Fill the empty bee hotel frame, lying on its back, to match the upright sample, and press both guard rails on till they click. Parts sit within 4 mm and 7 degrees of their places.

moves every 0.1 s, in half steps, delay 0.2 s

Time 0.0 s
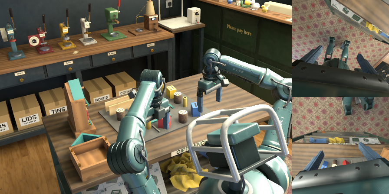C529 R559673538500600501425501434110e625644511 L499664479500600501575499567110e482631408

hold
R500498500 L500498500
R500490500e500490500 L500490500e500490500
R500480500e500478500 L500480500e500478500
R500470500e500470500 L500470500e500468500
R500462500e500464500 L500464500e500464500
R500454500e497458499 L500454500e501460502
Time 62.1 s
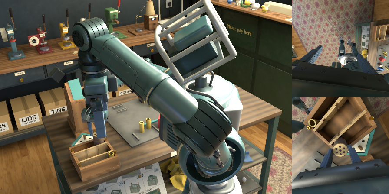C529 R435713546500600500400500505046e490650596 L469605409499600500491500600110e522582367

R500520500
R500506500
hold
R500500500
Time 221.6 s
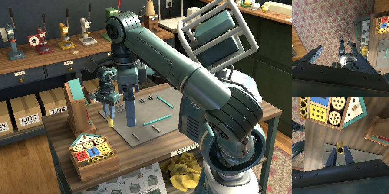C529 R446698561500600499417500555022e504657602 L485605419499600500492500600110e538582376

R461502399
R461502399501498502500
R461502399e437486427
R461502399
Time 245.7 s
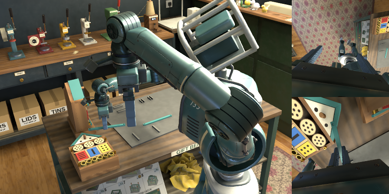C529 R436712557501600500475500597011e502662598 L485605419499600500492500600110e538582376

R438500421501472502500
R452500439501478502500
R468500458498486501500
R483500479498492501500
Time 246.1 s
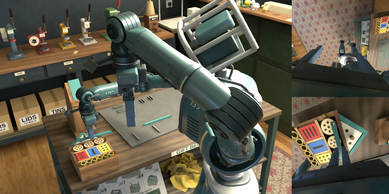C529 R424713542500600500458500591011e487664583 L485605419499600500492500600110e538582376

R495500494
hold
hold
R499504498
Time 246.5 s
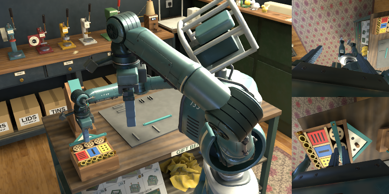C529 R423713541500600500455500590011e486664580 L485605419499600500492500600110e538582376

R499508498
R499512498
R500512500
R500514500
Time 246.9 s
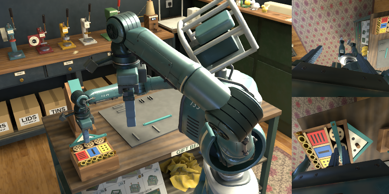C529 R423715540500600500456500590011e486665580 L485605419499600500492500600110e538582376

R500514500
hold
R500504500
hold
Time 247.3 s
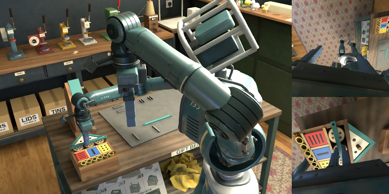C529 R423717540500600500456500590011e486666580 L485605419499600500492500600110e538582376

hold
R500504500
R500508500
R500512500
R500516500
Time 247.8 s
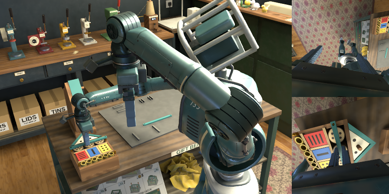C529 R423717540500600500455500590011e486666579 L485605419499600500492499600110e538582376

R500520500
R500522500
R500526500
R500528500
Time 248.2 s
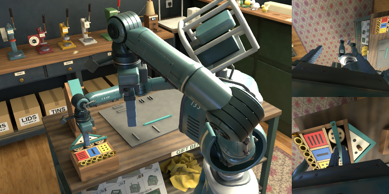C529 R423717540500600500455500589011e486666579 L486605419499600500492499600110e538582376

hold
hold
R500520500
R500514500
R500508500
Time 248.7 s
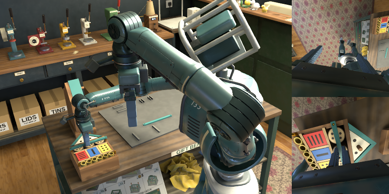C529 R423718540499600500455500589011e486666579 L486605419499600501492499600110e538582376

R500502500
R500498500
R500496500
R500494500
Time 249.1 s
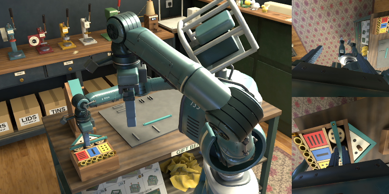C529 R423718540500600500455500589011e486666580 L485605419499600500492500600110e538582376

hold
hold
R500494500499500498510
R500494500499500498508
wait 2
R503492501502500499504
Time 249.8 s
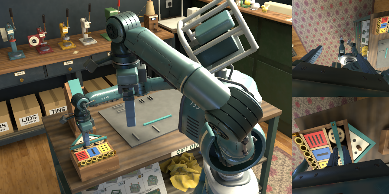C529 R423717540500600499455500589019e486666580 L485605419499600500492500600110e538582376

R506470504
R522460518
R547466541
R568480560
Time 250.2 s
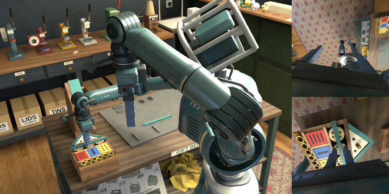C529 R424712541500600500455500589023e487664582 L485605419499600500492499600110e538582376

R580492570
R583500572
R586502573499498498500
R588502572
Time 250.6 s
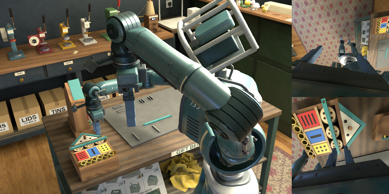C529 R441708556499600501455499589023e501661599 L485605419499600501492499600110e538582376

R586502573
R585504572
R585504572
R586502573499498498500
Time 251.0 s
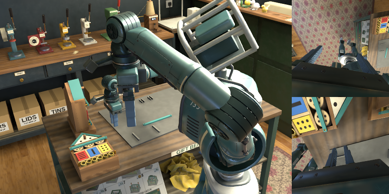C529 R457708570500600500454499589023e522651612 L485605419499600501492499600110e538582376

R586500573
R586502573
R585502572e590410493
R584502570e581422484
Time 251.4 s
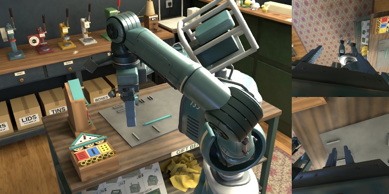C529 R478709588500600500453500588023e544632616 L485605419499600500492499600110e538582376

R583504572498500501500e578432477
R580514570
R575534565
R555546548
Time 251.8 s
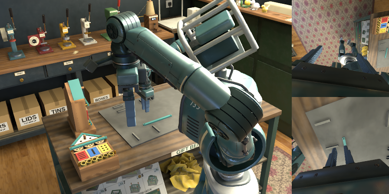C529 R495709601499600500453500588023e561616612 L485605419499600500492500600110e538582376

R528550524
R508540507
hold
hold
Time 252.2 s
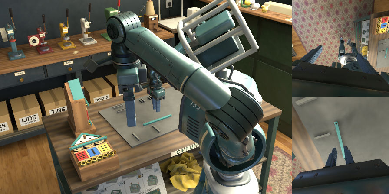C529 R505719610500600500453500588023e561615611 L485605419499600500492500600110e538582376

R502500499500498500500
hold
R500500500
R498508501
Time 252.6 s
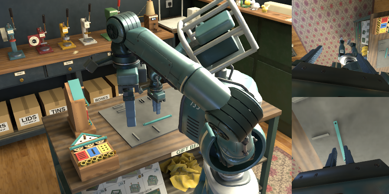C529 R505720610500600500452500588023e561616611 L485605419499600500492499600110e538582376

R498522501
R497538499
R496548500
R498548501
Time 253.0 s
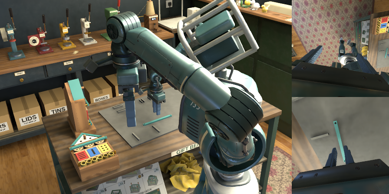C529 R504723610500600500452500588023e559618612 L485605419499600500492499600110e538582376

R498538501
R498524501
R499510498
R500502500
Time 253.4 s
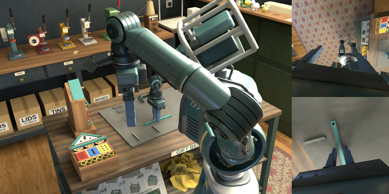C529 R504732610500600500452500588023e554622614 L485605419499600500492500600110e538582376

hold
R500500500500500500477
hold
hold
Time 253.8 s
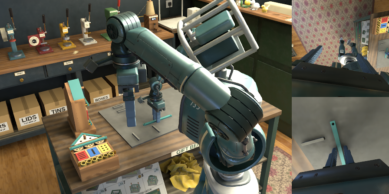C529 R504733610500600500452500588014e554622614 L485605419499600500492500600110e538582376

hold
hold
hold
R500488500
R500468500
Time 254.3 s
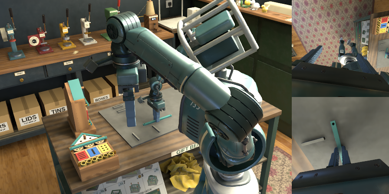C529 R504733610500600500452500588011e554622614 L485605419499600500492500600110e538582376

R498448496e531480491
R496434491
R488428481
R476430465
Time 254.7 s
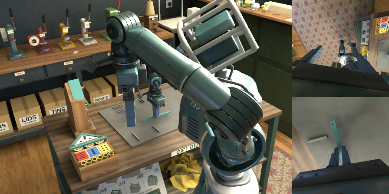C529 R503723609499600500452500588011e559618612 L485605419499600500492500600110e538582376

R462446447
R450468431
R443486421501500497500
R440496416
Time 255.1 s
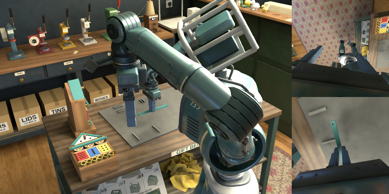C529 R494711596500600500452500588011e559618613 L485605419499600500492500600110e538582376

R439500414
R438502412501502502500
R439502414
R437502415
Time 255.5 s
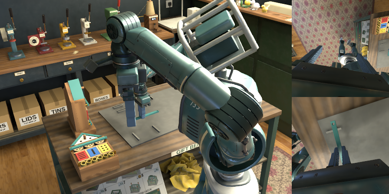C529 R480711577500600500453500588011e543633616 L485605419499600500492500600110e538582376

R437500415
R439500414
R439500414e406570455
R438502412e405558445
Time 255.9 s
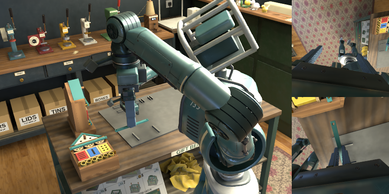C529 R467711558500600500454500589011e523653612 L485605419499600500492500600110e538582376

R438502412501502502500
R439502414
R439500414
R438500412
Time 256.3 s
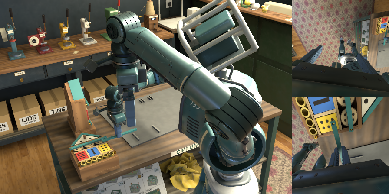C529 R453712539500600500455500589011e503664598 L485605419499600500492500600110e538582376

R439500414
R439502414500502500500
R448502428
R462500445
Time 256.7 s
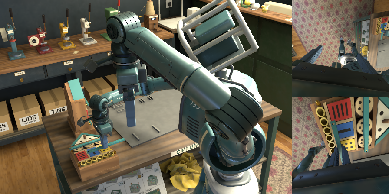C529 R440713520501600500455500590011e487668580 L485605419499600500492500600110e538582376

R476500470
R489500487499500503500
hold
hold
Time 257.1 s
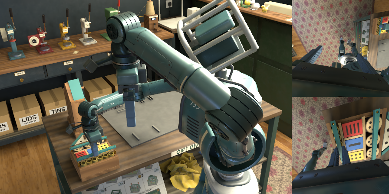C529 R436713515500600500456500590011e482668571 L485605419499600500492500600110e538582376

hold
R502504499
R502510499
R502512499
R502512499
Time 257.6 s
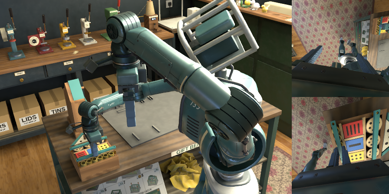C529 R436714514500600500456500590011e482669572 L485605419499600500492500600110e538582376

R499512498
R499514498
R500510500
hold
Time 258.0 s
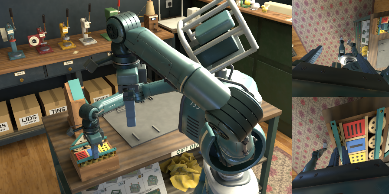C529 R436716514500600500456500590011e483670571 L485605419499600500492500600110e538582376

hold
R500504500
R500510500
R500514500
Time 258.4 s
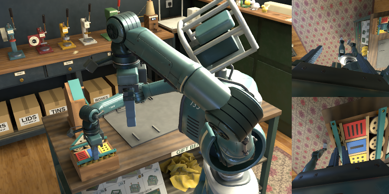C529 R436717514499600500456500590011e483670572 L485605419499600500492500600110e538582376

R500516500
R500522500
R500524500
R500528500
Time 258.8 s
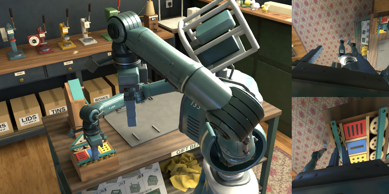C529 R436717514499600500456500590011e483670571 L486605419499600500492499600110e538582376

R500528500
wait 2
R500522500
R500514500
R500508500
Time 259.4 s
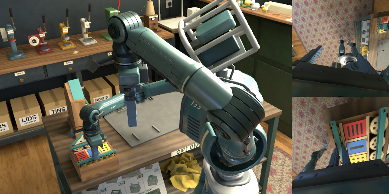C529 R436717514499600500456500590011e483670571 L486605419499600500492499600110e538582376

R500500500
R500498500
R500496500
hold
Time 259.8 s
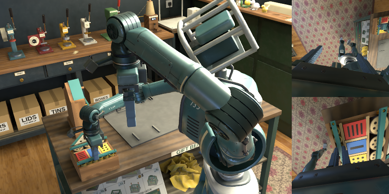C529 R436717514499600500456500590011e483670572 L485605419499600500492500600110e538582376

hold
R500494500499500498510
R500494500500500500508
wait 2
R500488500501500497540
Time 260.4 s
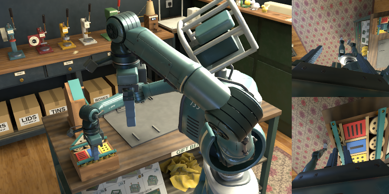C529 R436716514499600500456500590019e483670572 L485605419499600500492500600110e538582376

R500464500501500497540
R505438502500500500540
R515420504500500500540e488450517
R536424509500500500540e492428533
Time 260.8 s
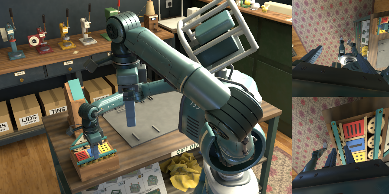C529 R436709514500600500456500590039e482667572 L485605419499600500492500600110e538582376

R560442517500500500540e507430550
R572464518500500500540e520462548
R566482516501500497540e520486535
R546494511501500497535e515500521
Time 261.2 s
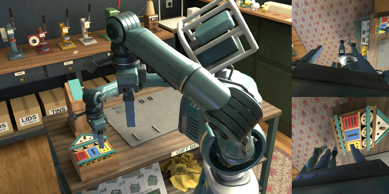C529 R445696516499600500455500590071e483654581 L485605419500600500492499600110e538582376

R521500505e507502510
hold
hold
hold
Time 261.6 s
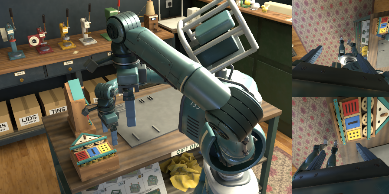C529 R453695518500600500456500590110e485654584 L485605419499600500492499600110e538582376

hold
hold
hold
hold
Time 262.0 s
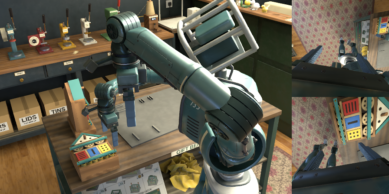C529 R453695518500600500456500590110e485654584 L485605419499600500492500600110e538582376

hold
hold
hold
hold
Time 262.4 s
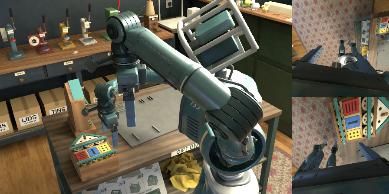C529 R453695518500600500455500590110e485654584 L485605419499600500492500600110e538582376

done
